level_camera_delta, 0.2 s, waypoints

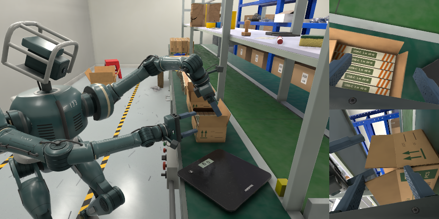R 118 393 832, 91 -10 41, 11 99 0, 69. L 210 334 863, 51 86 9, 0 11 -99, 110. Camera 1241, 0 37 93, 100 0 0

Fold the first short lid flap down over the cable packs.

R502506500499500502499 L502518507504500500500
